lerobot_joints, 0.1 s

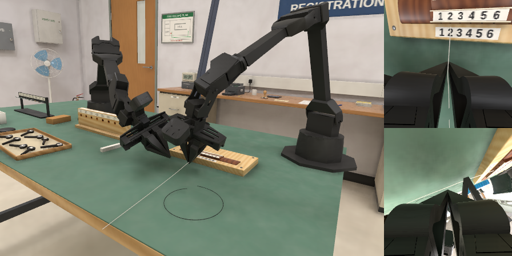R joints 54 46 73 76 26 -68, 383 123 41, 8 85 -53, -89 30 34, 0. L joints 37 21 104 20 56 20, 352 173 24, -16 -24 -96, 7 96 -26, 1. Camera 889 453 263, -86 -45 -24, -47 88 4
{"right_j1.pos": 54.0, "right_j2.pos": 46.0, "right_j3.pos": 73.1, "right_j4.pos": 76.5, "right_j5.pos": 26.2, "right_j6.pos": -68.5, "right_grip.pos": 0, "left_j1.pos": 37.3, "left_j2.pos": 20.5, "left_j3.pos": 103.7, "left_j4.pos": 20.4, "left_j5.pos": 56.5, "left_j6.pos": 20.3, "left_grip.pos": 2}

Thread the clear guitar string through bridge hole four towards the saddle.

{"right_j1.pos": 54.0, "right_j2.pos": 46.0, "right_j3.pos": 73.1, "right_j4.pos": 76.5, "right_j5.pos": 26.2, "right_j6.pos": -68.5, "right_grip.pos": 0, "left_j1.pos": 36.9, "left_j2.pos": 21.2, "left_j3.pos": 102.5, "left_j4.pos": 20.3, "left_j5.pos": 57.1, "left_j6.pos": 20.1, "left_grip.pos": 1}
